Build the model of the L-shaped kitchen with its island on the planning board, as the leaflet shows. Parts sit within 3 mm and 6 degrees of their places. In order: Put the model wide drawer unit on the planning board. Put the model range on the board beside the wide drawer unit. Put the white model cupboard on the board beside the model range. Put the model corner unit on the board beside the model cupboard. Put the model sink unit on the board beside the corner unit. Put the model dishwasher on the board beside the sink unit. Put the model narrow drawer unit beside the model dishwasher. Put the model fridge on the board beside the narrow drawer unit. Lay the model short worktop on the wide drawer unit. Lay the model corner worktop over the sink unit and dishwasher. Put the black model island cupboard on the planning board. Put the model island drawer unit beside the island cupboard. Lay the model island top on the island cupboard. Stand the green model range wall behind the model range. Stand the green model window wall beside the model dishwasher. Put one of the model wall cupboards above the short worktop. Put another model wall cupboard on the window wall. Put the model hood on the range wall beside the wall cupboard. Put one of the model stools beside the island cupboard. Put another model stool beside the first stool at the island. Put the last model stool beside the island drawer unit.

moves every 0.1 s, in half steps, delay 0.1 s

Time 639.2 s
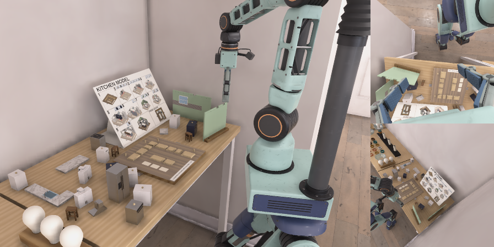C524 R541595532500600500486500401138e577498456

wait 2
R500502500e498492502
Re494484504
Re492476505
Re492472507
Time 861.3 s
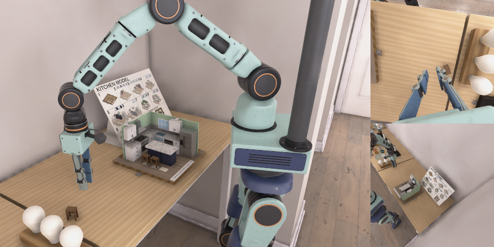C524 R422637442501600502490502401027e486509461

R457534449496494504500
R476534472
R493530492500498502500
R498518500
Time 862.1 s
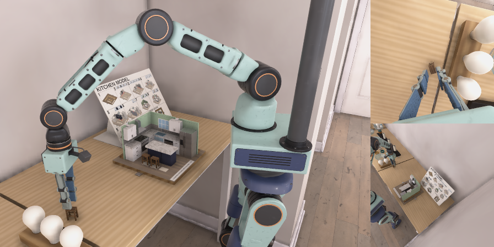C524 R413645432500600500495500400027e479522456

R504518498
R502522498
R500522500
R500516502
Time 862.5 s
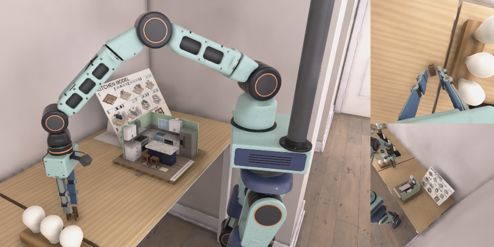C524 R414649432500600500495500400032e478523455

R500510500
hold
R500502500
hold
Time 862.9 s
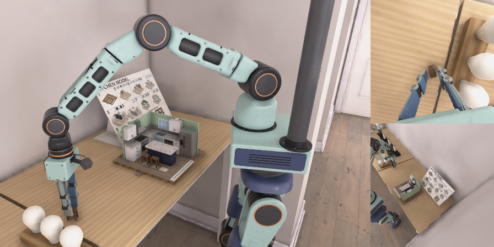C524 R414651432500600500495500400032e478525455

hold
R500500500500500500482
hold
hold
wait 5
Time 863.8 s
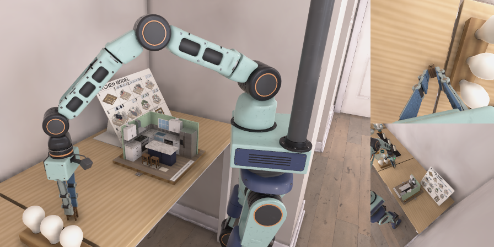C524 R414651432500600500495500400019e478525455

hold
R500500500500500500492
hold
hold
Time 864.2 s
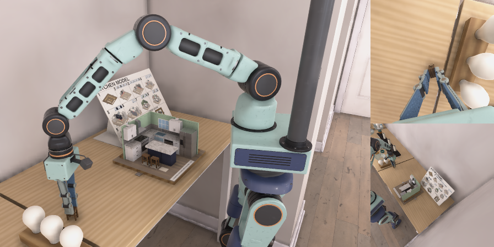C524 R414651432500600500495500400019e478525455

R502482502
R508460504500502500500
R529436510502504500500
R553428519504508498500
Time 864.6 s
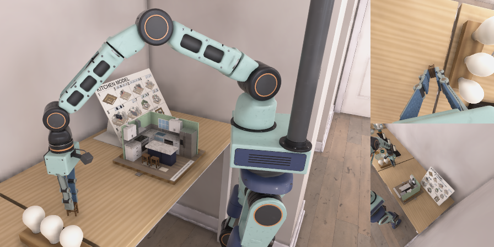C524 R415645433500600500494500400019e479522456

R578432531504512498500
R597448544506516496500
R609462553508518496500
R607476559508518496500
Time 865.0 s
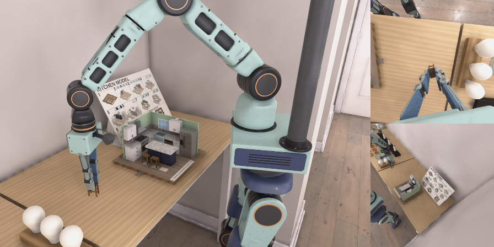C524 R433632440500600503484503401019e491503457

R604486569508520496500
R599492578508520496500
R593498588508520495500
R582502595508518495500
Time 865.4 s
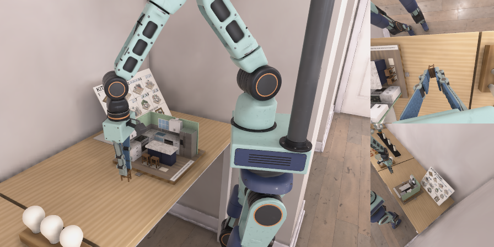C524 R456629456502600509470509405019e505490460

R572508603508518496500
R565512608508520496500
R557520610506518496500
R548528605506514496500
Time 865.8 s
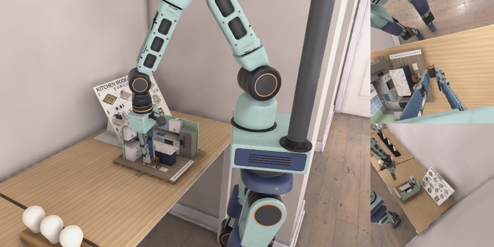C524 R471631478506599513457514411019e510486466

R537540586504510496500
R526546560504506498500
R512542531
R505534510
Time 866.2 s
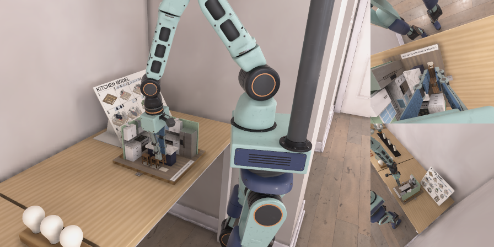C524 R479640494509598515452517414019e505489473

R502520502
hold
hold
hold
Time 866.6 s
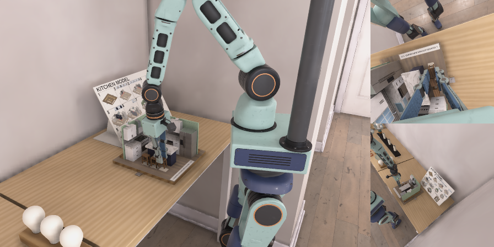C524 R479643495508598515452518414019e501492472

R500502500
R502506504
R504508506
R504508504500498500500
R502510502
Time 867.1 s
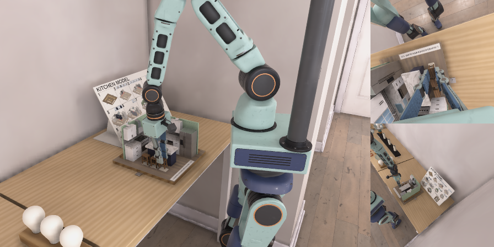C524 R479644496509598515452518414019e500493473

R500512500
R500510500
R500508500
R500506500
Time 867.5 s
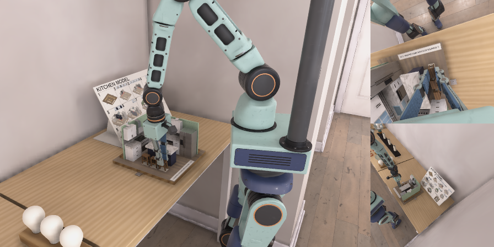C524 R480647496509598516453518414019e498494473

hold
R500500500
hold
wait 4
R500500500500500500510
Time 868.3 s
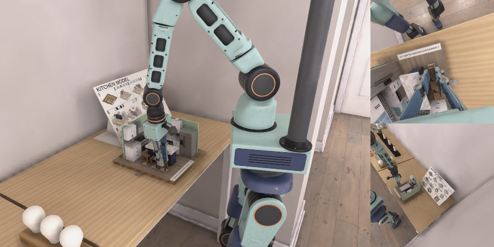C524 R480647496508598516453518414019e497495473

R500500500500500500508
hold
hold
hold
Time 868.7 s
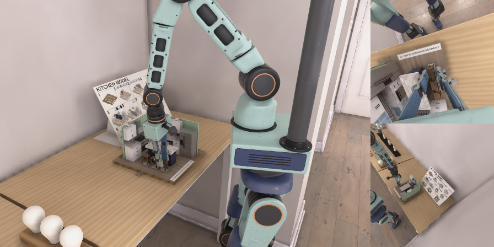C524 R480647496508598516453518414027e497495473

hold
R498494500
R498488498
R498484498
R500480496
R498472496
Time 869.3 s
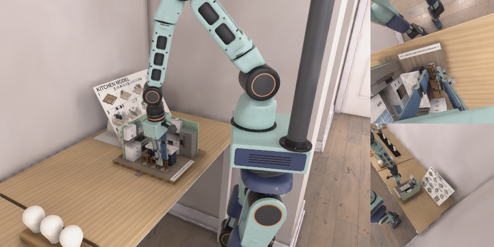C524 R479645496508598516452518414027e499493473

R496468496
R498468496
R498472494
R498474494
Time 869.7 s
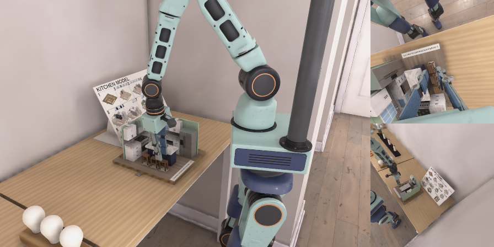C524 R479639495508598516453518414027e505489472

R498476496
R498484500
R498496500
hold
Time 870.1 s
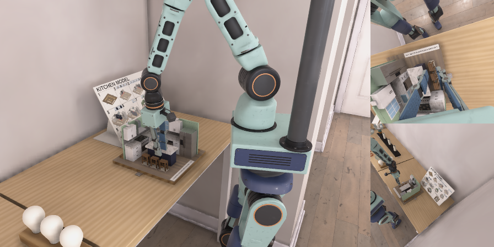C524 R479634494508598516453518414027e509486472

hold
R500484500498500502540
R500466500494500504540
R502446500490500507540
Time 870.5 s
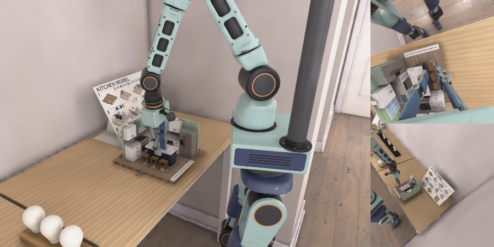C524 R478633494508599515453517414027e511485473

R500432500486500507540
R500428500486500507535
R498434500488500507500
R500452498490500505500
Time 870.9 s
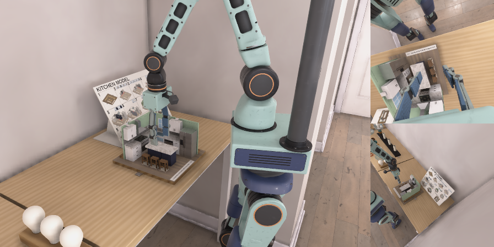C524 R478619494502600506452506413073e526478478

R500470498492500502500
R498486500
R500496500
R500500500
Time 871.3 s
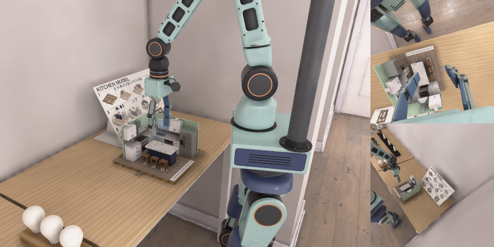C524 R478611493500600500452500412080e534475479

hold
hold
hold
hold
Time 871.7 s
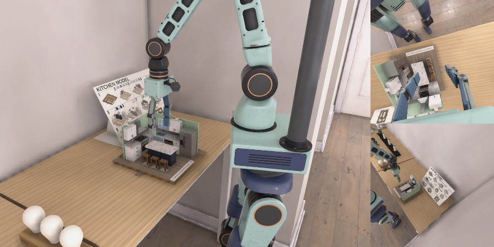C524 R478611493500600500452500412080e534475479

hold
hold
hold
hold
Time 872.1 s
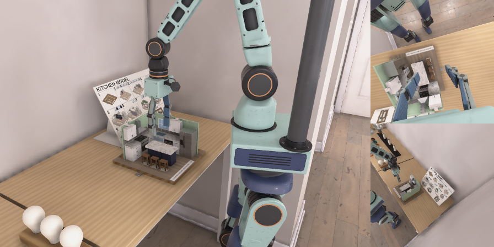C524 R478611493500600500452500412080e534475479

done
